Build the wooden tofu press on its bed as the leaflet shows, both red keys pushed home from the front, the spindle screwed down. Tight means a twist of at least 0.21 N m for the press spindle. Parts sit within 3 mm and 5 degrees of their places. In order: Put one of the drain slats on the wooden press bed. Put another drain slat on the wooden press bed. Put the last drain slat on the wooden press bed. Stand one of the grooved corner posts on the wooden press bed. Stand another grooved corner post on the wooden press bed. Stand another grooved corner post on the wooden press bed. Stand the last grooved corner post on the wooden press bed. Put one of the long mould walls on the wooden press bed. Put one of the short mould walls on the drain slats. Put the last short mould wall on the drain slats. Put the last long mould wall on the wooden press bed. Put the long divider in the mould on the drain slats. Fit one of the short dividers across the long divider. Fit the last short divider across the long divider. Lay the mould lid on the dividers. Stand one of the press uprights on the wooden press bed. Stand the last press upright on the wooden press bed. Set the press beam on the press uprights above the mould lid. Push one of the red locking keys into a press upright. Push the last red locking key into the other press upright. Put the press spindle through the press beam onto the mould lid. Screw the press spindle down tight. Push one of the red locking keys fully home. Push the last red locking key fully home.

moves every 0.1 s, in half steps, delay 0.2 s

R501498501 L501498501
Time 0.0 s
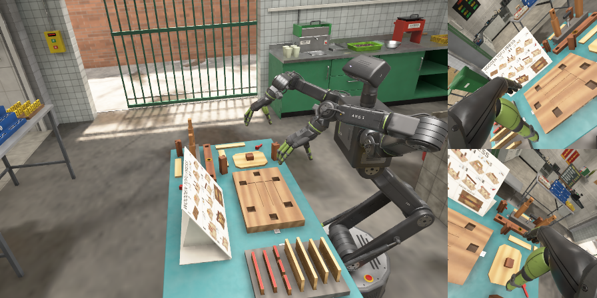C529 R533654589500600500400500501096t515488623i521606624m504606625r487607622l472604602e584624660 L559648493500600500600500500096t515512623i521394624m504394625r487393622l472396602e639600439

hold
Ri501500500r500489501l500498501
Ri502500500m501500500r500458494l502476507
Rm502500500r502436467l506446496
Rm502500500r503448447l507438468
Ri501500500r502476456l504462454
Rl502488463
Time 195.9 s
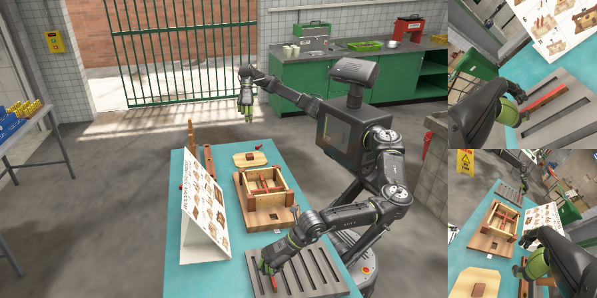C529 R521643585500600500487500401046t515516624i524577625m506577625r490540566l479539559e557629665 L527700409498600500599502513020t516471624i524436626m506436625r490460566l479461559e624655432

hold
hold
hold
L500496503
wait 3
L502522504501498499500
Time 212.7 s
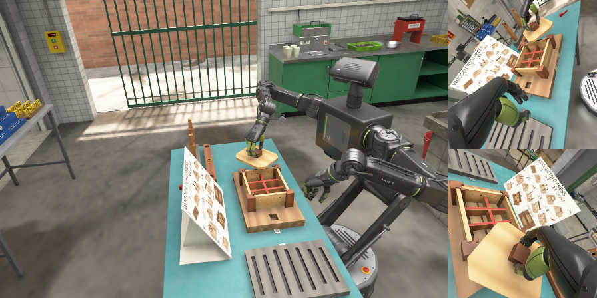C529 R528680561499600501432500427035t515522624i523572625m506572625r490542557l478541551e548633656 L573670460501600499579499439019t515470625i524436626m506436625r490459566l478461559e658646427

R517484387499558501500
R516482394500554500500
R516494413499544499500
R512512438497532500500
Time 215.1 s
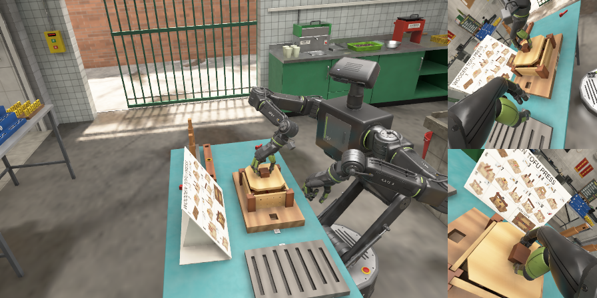C529 R533682522500600501401500487035t515522624i523572625m506572625r490542557l478541551e534623598 L573670460501600500579499439019t515470625i524436626m506436625r490459566l478461559e658646427

R504522501496498499500
R501516501
R502510504
R502504504
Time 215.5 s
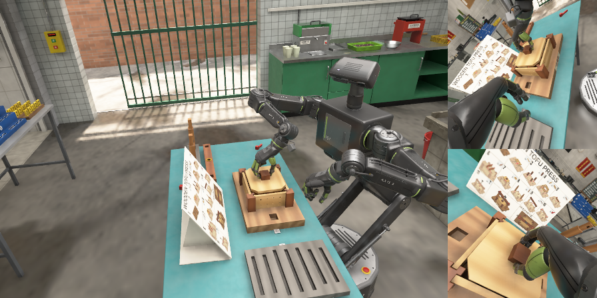C529 R533686521500600499401500486035t515522624i523572625m506572625r490542557l478541551e534626598 L573670460501600500579499439019t515470625i524436626m506436625r490459566l478461559e658646427

hold
hold
Rt501519495m500491498r499501499l500501500
hold
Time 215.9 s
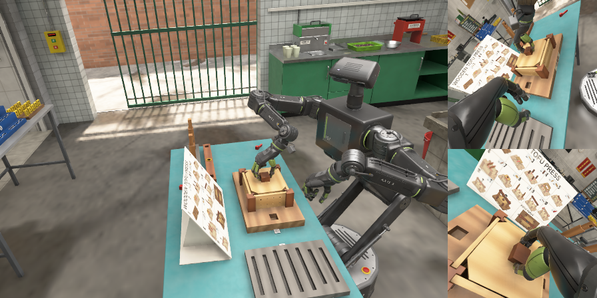C529 R533688521500600498401500486035t515522624i523572625m506572625r490542557l478541551e533627598 L573670460501600500579499439019t515470625i524436626m506436625r490459566l478461559e658646427

R501498501
R501508501
R500516503
R500516503
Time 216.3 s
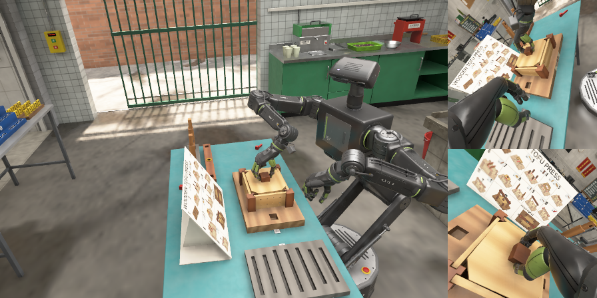C529 R533688521500600498401500486035t514522624i523572625m506572625r489543556l478542551e533627598 L573670460501600500579499439019t515470625i524436626m506436625r490459566l478461559e658646427

R500512503t501515497i500492499m500493498
Rt500505499i500497499m500497499
Rt500499500i500501500m500501500
Rt500497500i500503500m500503500
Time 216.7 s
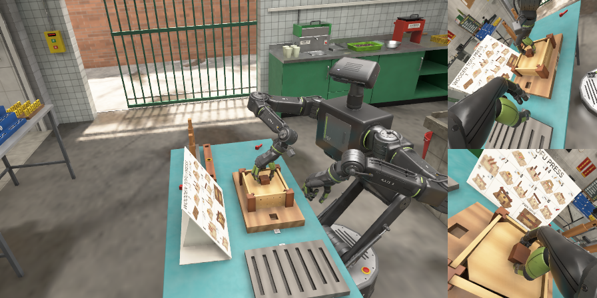C529 R533692521500600498401500486035t514522624i524572625m506572625r489543556l478542551e533629598 L573670460501600500579499439019t515470625i524436626m506436625r490459566l478461559e658646427

Rt500495500i500505500m500505500
Rt500492500i500508500m500508500r500498503l501498502
Rt501494500i500506500m500506500r500499503l500499503
Ri500503500m500503500r500498506l501498506
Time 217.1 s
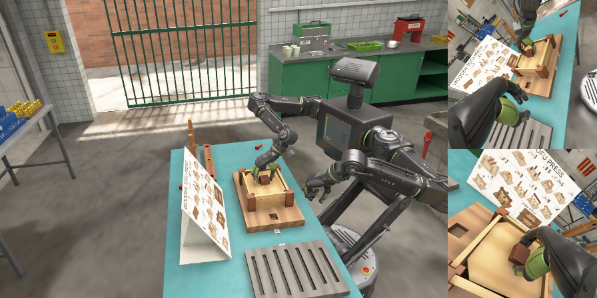C529 R533692521500600498401500486041t514519624i524575625m506575625r489543556l478542551e533629598 L573670460501600500579499439019t515470625i524436626m506436625r490459566l478461559e658646427

Rl500500504
Rr500500502
Rr500500502l500500502
hold
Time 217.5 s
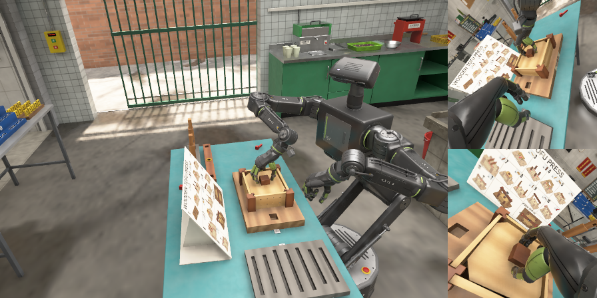C529 R533692521500600498401500486053t515513624i524580625m506581625r490541562l478540556e533629598 L573670460501600500579499439019t515470625i524436626m506436625r490459566l478461559e658646427

Rr500500502
R500494503r500500502l501500501
R500474503l501500501
R496450504t500505500i500494500m500494500r500499502l501499501
R480442517t500510500i500490500m500490500e506468524
R458444535t500504500i500499500m500499499e504470547
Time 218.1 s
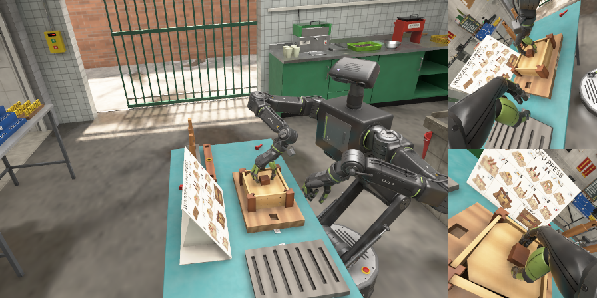C529 R533690521500600498401500486053t515513624i524580625m506581625r490541565l479540559e533628598 L573670460501600500579499439019t515470625i524436626m506436625r490459566l478461559e658646427

R431452554t500510499i499496500m500496499r500500498l500501498
R411460568500500500500t500503500i500497500m500497500r501500500l500501500
R402462574r500500501l500500501
R404462572t500501500i500498500m500499500r500500501
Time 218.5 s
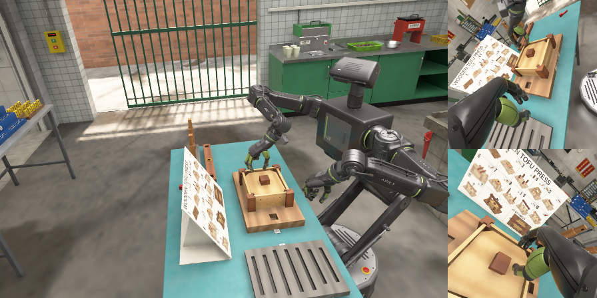C529 R524678528500600498401500486040t515520624i524575625m506575625r490540566l479539559e534623608 L573670460500600500579499439019t515470625i524436626m506436625r490459566l478461559e658646427

R405462571501502501500t500510498i499495499m500496499r500501498l500500499e512498562
R404462572t500503500i500498500m500498500r500500499l501500500e513496554
R401460573t500508499i500495499m500495499r500500498l500500498e513498546
R401462573t500494501i501502500m500501500r500500502l500500501
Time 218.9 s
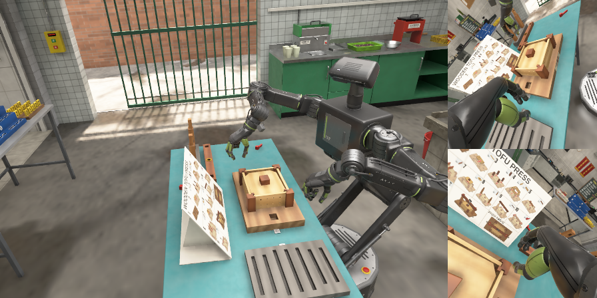C529 R503671543500600499401500487030t515525624i523570625m506571625r490540566l478539560e535623624 L573670460501600500579499439019t515470625i524436626m506436625r490459566l478461559e659646427

R402462574t500495501
R404462572m500503501
R405462571
R405462571 L501498501
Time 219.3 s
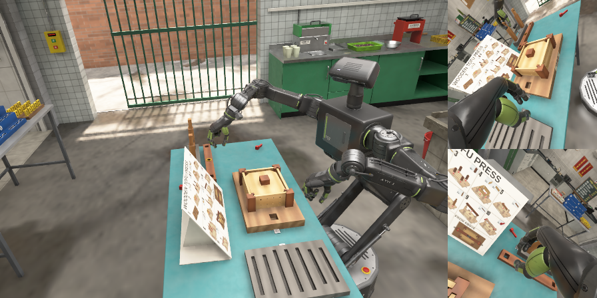C529 R481662559500600499401500487028t515526624i524569625m506569625r490540566l478539559e538624633 L573670460501600500579499439019t515470625i524436626m506436625r490459566l478461559e659646427

R408464571501500501500e496492480
R413468565
R427478555
R444494542
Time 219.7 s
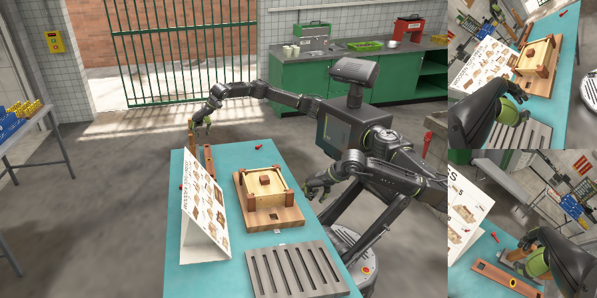C529 R461655574501600499401501487031t515524624i524570625m506570625r490541566l478539560e537624631 L573670460501600500579499439019t515470625i524436626m506436625r490459566l478461559e659646427

R467508525
R489516509
R500512500
hold
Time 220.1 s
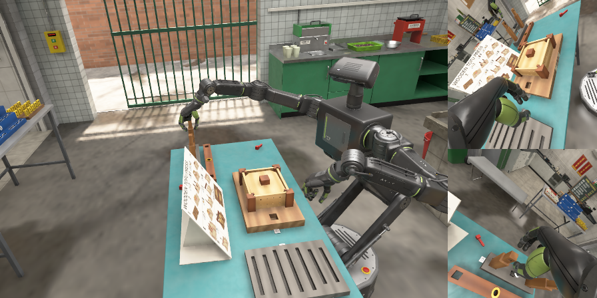C529 R448653583501600499401501487031t515524624i524570625m506570625r490541566l478539560e535624625 L573670460501600500579499439019t515470625i524436626m506436625r490459566l478461559e659646427

hold
hold
hold
hold
R504498501
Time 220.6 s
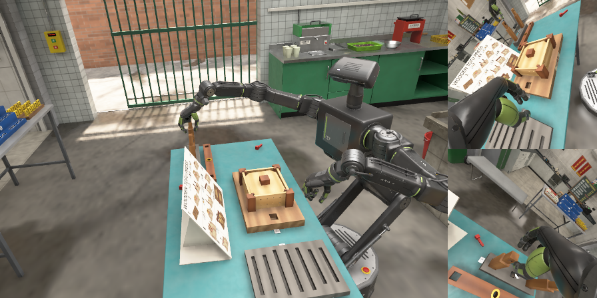C529 R447655583500600500401500487031t515524624i524570625m506570625r490541566l478539560e535625625 L573670460501600500579499439019t515470625i524436626m506436625r490459566l478461559e659646427

hold
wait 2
R500520500
R501544499
R501556501501500501500
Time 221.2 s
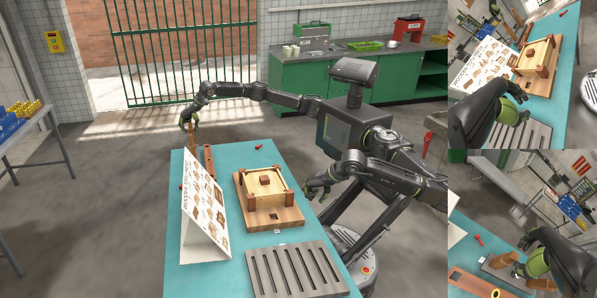C529 R448655583500600500401500487031t515524624i524570625m506570625r490541566l478539560e535625626 L573670460501600500579499439019t515470625i524436626m506436625r490459566l478461559e659646427

R501552501t500506500i500496500m500495500
R501540501e499512507
R503528503m500495500
R501512501t500505500i500496500m500495500
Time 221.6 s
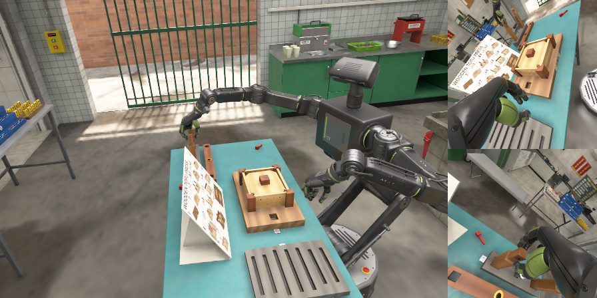C529 R447666583499600501401499487030t515525624i524569625m506570625r490541566l478539560e535630628 L573670460501600500579499439019t515470625i524436626m506436625r490459566l478461559e659646427

Rm500495500
Rt500504500i500496500m500495500
Rt500499500i500496501m500500499
Rt500501499i499500500m500498499
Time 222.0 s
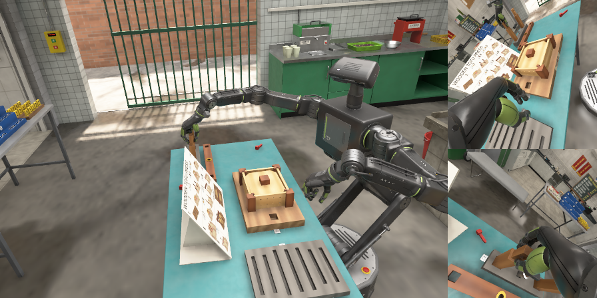C529 R447670583499600500401499487018t515531625i524564625m506563626r490541566l478539560e535631629 L573670460501600500579499439019t515470625i524436626m506436625r490459566l478461559e659646427

Rt500508498i499499499m500496498r500500499l501500499
R503494500t501516496i499496498m500493498r500500497l501500497
R503474500t502519494i499493498m499491497
R504450501i499492498r500500497
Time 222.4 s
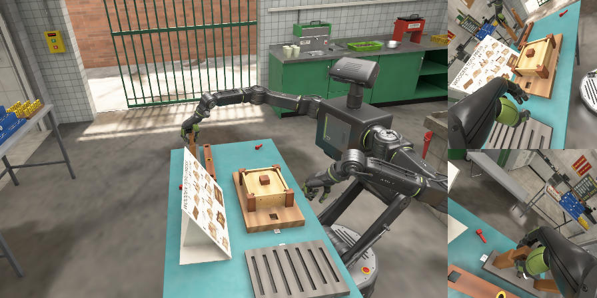C529 R447670583499600500401499487018t515530624i524563625m506562625r490541566l479539560e535631629 L573670460501600500579499439019t515470625i524436626m506436625r490459566l478461559e659646427

R510436501m499490496r500500497l501500497
R522436496r500500497
R556452485r500500497
R589474478t500516495r500500497l500500498e523484555
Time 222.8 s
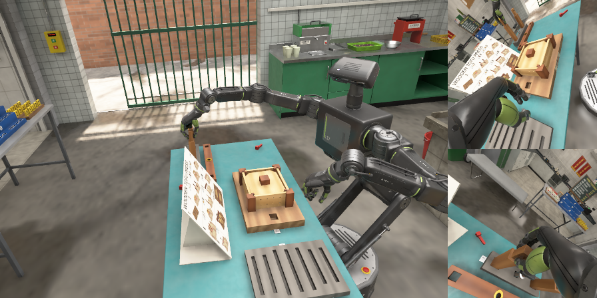C529 R447664583499600500401499487015t516533624i524563625m506562626r490540563l479539557e535628628 L573670460501600500579499439019t515470625i524436626m506436625r490459566l478461559e659646427

R609488474e526486558
R617492470499500499500r500501497l500500498e524488548
R621494469
R620492467
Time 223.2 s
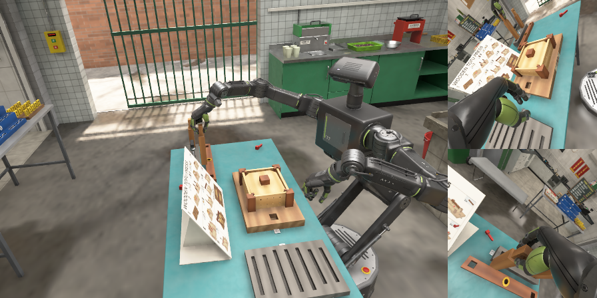C529 R464655578498600500401498487015t515533624i524563625m506562625r490540559l479539554e539624638 L573670460501600500579499439019t515470625i524436626m506436625r490459566l478461559e659646427

R620494467i499492497r499501499l500501499
R621494469500500497500
R621492469e509478502
R620492467r500501499l500501499e507470493
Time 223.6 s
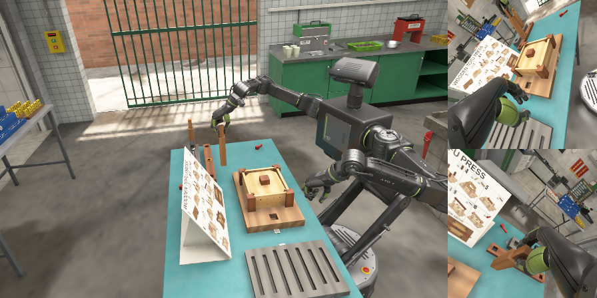C529 R490654571498600500401498487015t515532624i523563625m506562625r490541557l479540552e543623645 L573670460501600500579499439019t515470625i524436626m506436625r490459566l478461559e659646427

R617492468
R609496471
R585512479
R557526487
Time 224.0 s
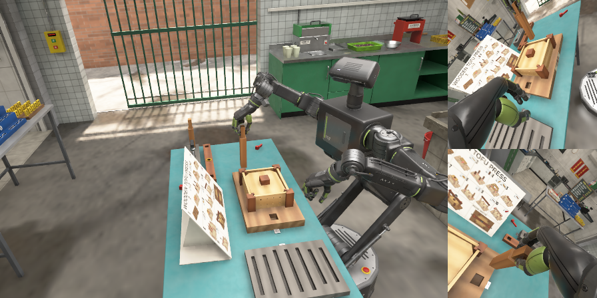C529 R515653564498600500401498487015t515532624i524562625m506562625r490542556l478541551e545618644 L573670460501600500579499439019t515470625i524436626m506436625r490459566l478461559e658646427

R529528494
R510524498
hold
R501502501
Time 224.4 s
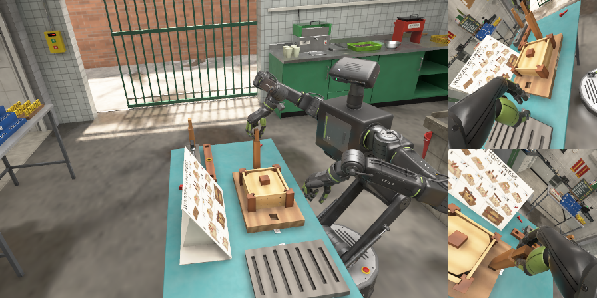C529 R528657561499600500401499487015t515532624i524562625m506562625r490542556l478541551e544616640 L573670460501600500579499439019t515470625i524436626m506436625r490459566l478461559e658646427

hold
hold
hold
hold
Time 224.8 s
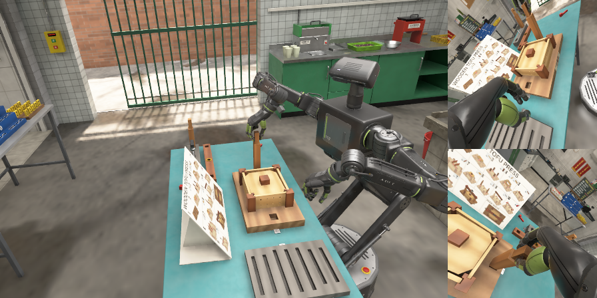C529 R528659560500600500401500487015t515532624i524562625m506562625r490542556l478541551e543617640 L573670460501600500579499439019t515470625i524436626m506436625r490459566l478461559e658646427

hold
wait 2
R502510504501496501500
R502522504504494501500
R502524504
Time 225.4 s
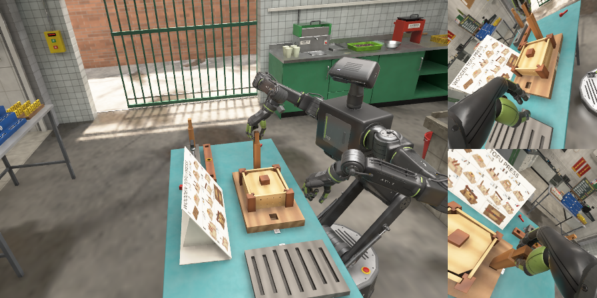C529 R528659560500600500401500487015t515532624i524562625m506562625r490542556l478541551e543617640 L573670460501600500579499439019t515470625i524436626m506436625r490459566l478461559e658646427

R503518503501498501500
R503510503
R503504503
hold
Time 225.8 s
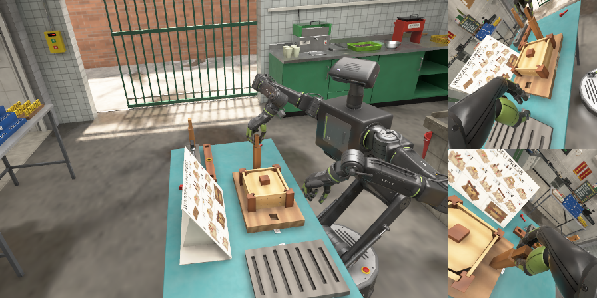C529 R528665561499600502401499484015t515532624i524562625m506562625r490542556l478541551e542619640 L573670460501600500579499439019t515470625i524436626m506436625r490459566l478461559e658646427

hold
hold
R501510501
R501522501e497506500
R500522503e499504501
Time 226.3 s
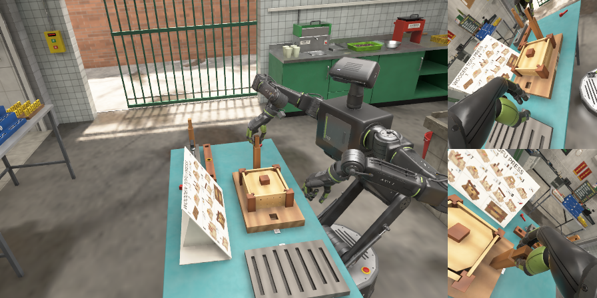C529 R528665561499600502401499484015t515532624i524562625m506562625r490542556l478541551e542620640 L573670460501600500579499439019t515470625i524436626m506436625r490459566l478461559e658646427

R500516503t500513496i499494498m500493497r500501500
Rt500504499i500498499m500498499r500501500
Rt500499500i500501500m500501500r500499500
Rt500497500i500503500m500503500r500499500
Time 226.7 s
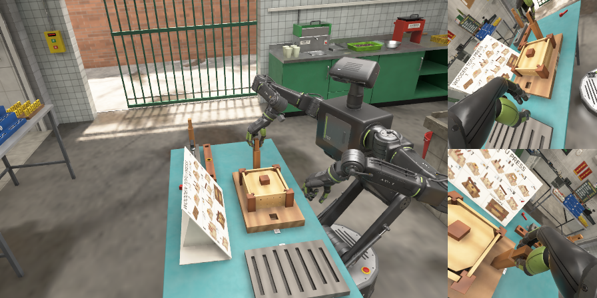C529 R528670561499600502401499484015t515532624i523563625m506562625r490542556l478541551e542621640 L573670460501600500579499439019t515470625i524436626m506436625r490459566l478461559e658646427

Rt500495500i500505500m500505500
Rt500492499i500508500m500508499r500499504l500500503
Rt500494500i500505501m500506500l500499503
Rm500503500r500499507l501498506
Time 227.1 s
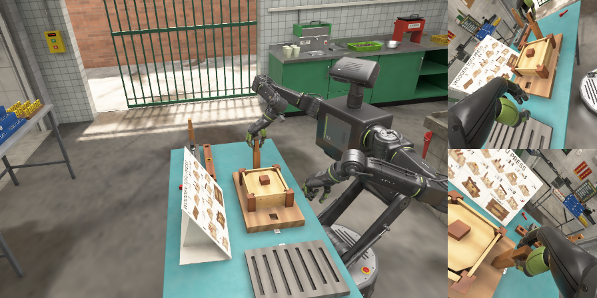C529 R528670561499600502401499484022t515529624i524566625m506565626r490542556l478541551e542621640 L573670460501600500579499439019t515470625i524436626m506436625r490459566l478461559e658646427

Rr500499505l500499504
Ri500499500r500499504l500500503
Rr500500502l500500502
Rr500500502
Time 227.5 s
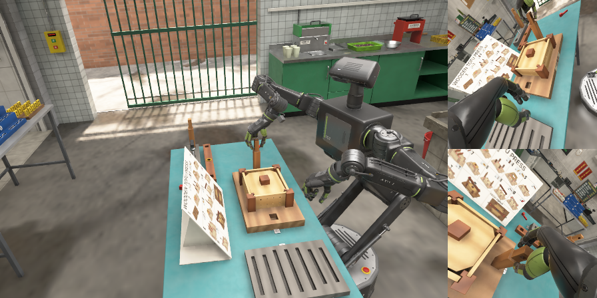C529 R528670561499600502401499484033t515523624i524571626m506571625r490540563l479539556e542621640 L573670460501600500579499439019t515470625i524436626m506436625r490459566l478461559e658646427

hold
R503496503l500500501 L503494500
R503474503 L506480490
R500450503 L514470472
R499434504l501500501 L529484437
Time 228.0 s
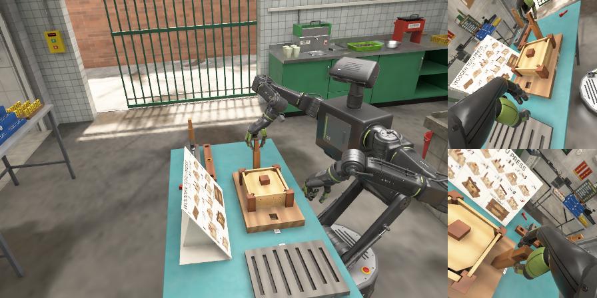C529 R528670561499600502401499484033t515523624i524570626m506571625r490540566l478539558e542621640 L573670460501600500579499439019t515470625i524436626m506436625r490459566l478461559e658646427

R492434509 L541508408
R466450529500500503500 L541516408
R438470555499500504500 L534514426500500503500
R417486573498500506500e529530566 L523508453
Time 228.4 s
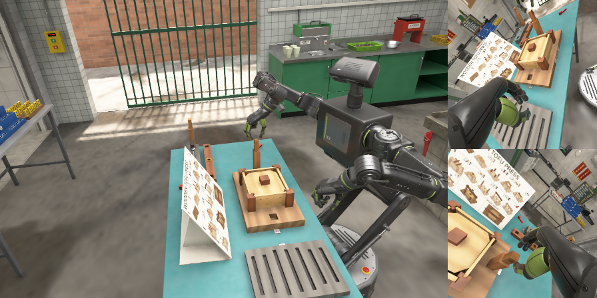C529 R526656562498600502401499484033t515523624i524570626m506571625r490540566l479539560e544617641 L579668444500600500579500439019t515470625i524436626m506436625r490459566l478461559e665645428

R407494583498502509500e532534566 L513502474
R404496584496502510500e530534556 L506500490
R404494581498500509500 L503498497
R403494582499500510500
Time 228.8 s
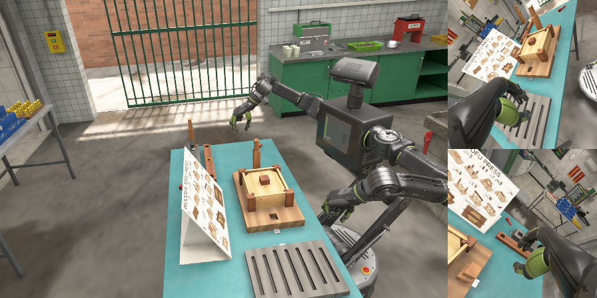C529 R508653577494600501401494485033t515523624i524570626m506571625r490540566l479539560e550622654 L583670435499600500579501439019t515470625i524436626m506436625r490459566l478461559e670645429

R407496581499502510500
R406494582498502509500
R406494582498502509500
R404494581496502510500
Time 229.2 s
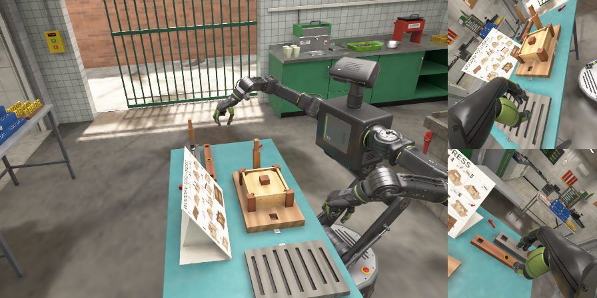C529 R490653592488599500402488485033t515523624i524570626m506571625r490540566l479539560e554629662 L584670434499600500579501439019t515470625i524436626m506436625r490459566l478461559e671645429

R406494579498500511500e501502501
R406494579499500510500
R406492579499502510500
R408494576498502509500
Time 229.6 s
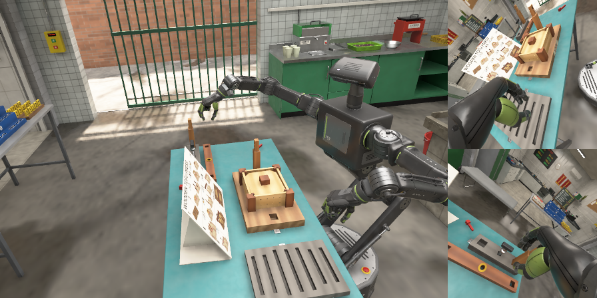C529 R466652612482598498403482486033t515523624i524570626m506571625r490540566l479539560e555632664 L583670435499600500579501439019t515470625i524436626m506436625r490459566l478461559e671645429

R414496570498500509500
R428504557498500509500
R447512541499502507500
R473516521
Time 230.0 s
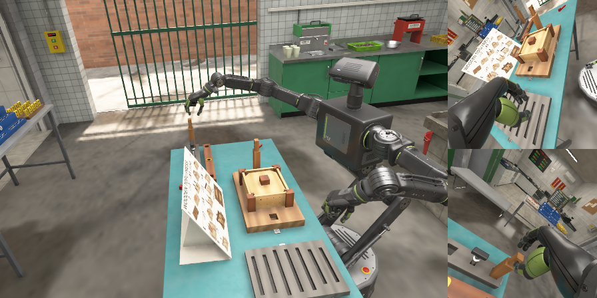C529 R446651629477597497404477487033t515523624i524570626m506571625r490540566l479539560e551632658 L583670435499600500579501439019t515470625i524436626m506436625r490459566l478461559e670645429

R490518505500500503500
R500510500
hold
hold
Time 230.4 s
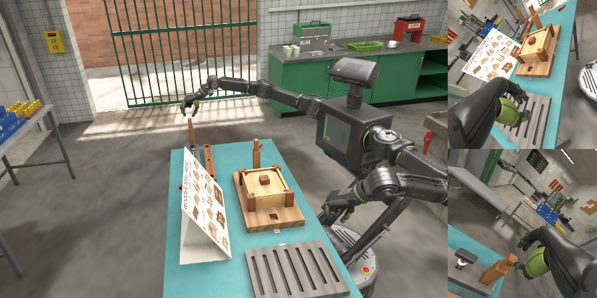C529 R441655633475597497404475487033t515523624i524570626m506571625r490540566l479539560e548633655 L583670435499600500579501439019t515470625i524436626m506436625r490459566l478461559e670645429

hold
hold
hold
R501496499
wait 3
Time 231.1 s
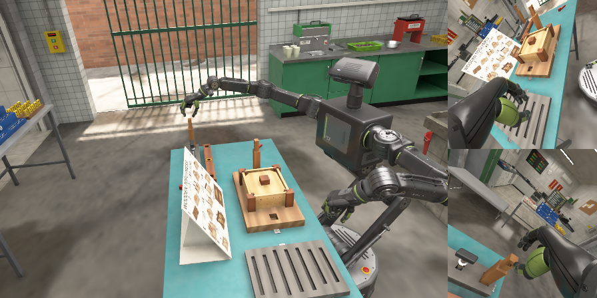C529 R441655632474597497404474487033t515523624i524570626m506571625r490540566l479539560e548633655 L583670435499600500579501439019t515470625i524436626m506436625r490459566l478461559e670645429

R503520500499500501500
R501544499e508514512
R501556499e506514511
R501550499t500505500i500494500m500495500
R503542503
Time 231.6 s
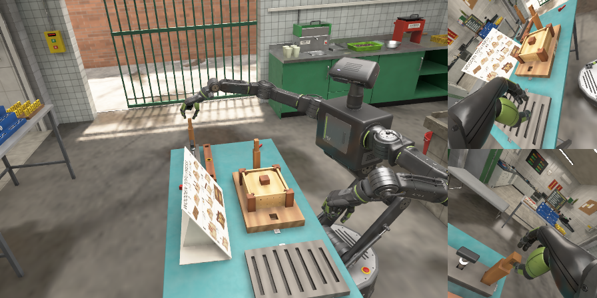C529 R441660632474596497404474487033t515523624i524570626m506571625r490540566l479539560e548635657 L583670435499600500579501439019t515470625i524436626m506436625r490459566l478461559e670645429

R503526503t500505500i500494500m500495500 L503498500
R503512500t500505500i500494500m500495500
Rt500504500i500494500m500495500
Rt500502500i500493500m500495500
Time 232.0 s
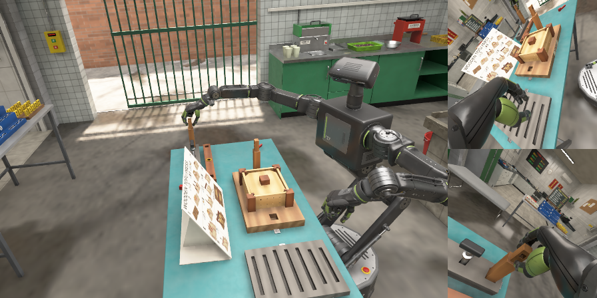C529 R440669632474596496404474487023t515527624i524564626m506566625r490540566l479539560e549638658 L583670435499600500579501439019t515470625i524436626m506436625r490459566l478461559e671645429

Rt500499500i500499499m500497500
Rt501508498i499495498m500498499l500500499
Rt502516495i499493497m500496497r500500497l500500497
Rt502521494i498490497m500494497
